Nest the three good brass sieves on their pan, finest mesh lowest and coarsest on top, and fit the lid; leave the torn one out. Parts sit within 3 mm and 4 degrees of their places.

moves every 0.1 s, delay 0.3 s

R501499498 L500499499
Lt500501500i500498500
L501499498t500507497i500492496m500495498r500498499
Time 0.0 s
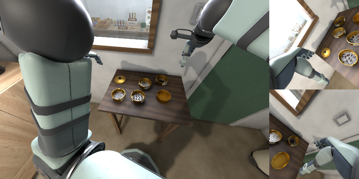C550 R558558344500600499540501592081t513490603i518589604m503590605r489590602e557511250 L447575349500600499460499408081t513510603i518411604m503411605r489410602e476509282

R500500499 Lt500514493i500486492m500490494r500492496
Lt499517489i500481487m500482488r500488493
Lt499515488i500485489m500487490r500482488
Li500490491m500491493r500487490
Lt501504495m500494495
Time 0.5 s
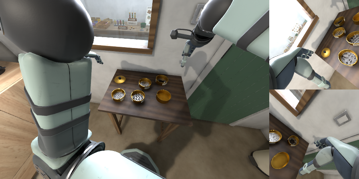C550 R558558344500600499540501592081t513490603i518589604m503590605r489590602e557511250 L447575349500600499460499408081t513522598i518400599m503401600r489403599e476509282

Lr500497496
Lt501500500i500502501m500499500r500501500
R503499497 L506503501500502500500t500497503i500506504m500505504r500504504
R505499495 L515509504500504500500t500496504m500505504r500504504
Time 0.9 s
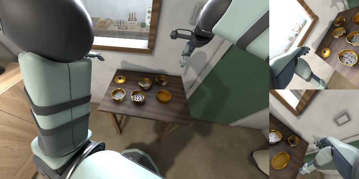C550 R558558344500600499540501592081t513490603i518589604m503590605r489590602e557511250 L447575349500600499460499408081t513531589i518390590m503390591r489390589e476509282

R511499493 L527517508500508500500t500497503i500501501m500501500
R517500491 L537523512500512500500t500493505i500504502m500501500e508508511
R522500488 L543526514501516500500t500501499i500501501m500501501e504508512
R525499485 L543526514501518500500t500499501i500499500m500500501
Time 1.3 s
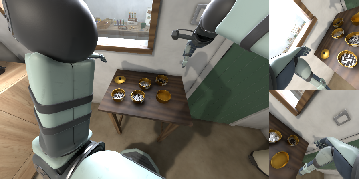C550 R560558343500600499540501592081t513490603i518589604m503590605r489590602e559510249 L453579351500600499455499411081t513528592i518395594m503394594r489394592e478511284

R527499484 L541525513501519500500t500493504i500504503m500503502
R528499483 L539525512500519500500t500501500i501500500m500501501e498510519
R528499484 L539525512500518500500t500501499i500500499e496511520
R527499484 L538523512501518500500i500498499m500499500e500515522
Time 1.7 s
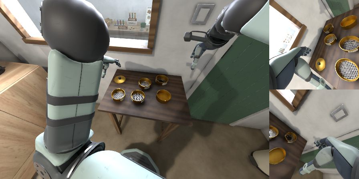C550 R570558337500600499540501592081t513490603i518589604m503590605r489590602e566509244 L471590358499600499434499425081t513525595i518396594m503394595r489394592e480515291

R525500485 L537523512501519500500e503520525
R522500487 L537524512500519499500e503523526
R517499490 L538525513500518499500
R511499493 L539526513501518500500
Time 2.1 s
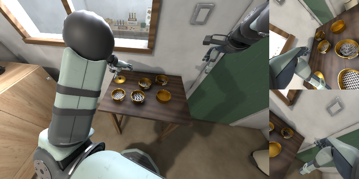C550 R581558331500600499539501592081t513490603i518589604m503590605r489590602e573508237 L487601364499600500416499446081t513526594i518395594m503395596r489394592e480521299

R506499495 L541527513501518500500
L542528514500518499500
L540528513500515499500
L537527512501511500500
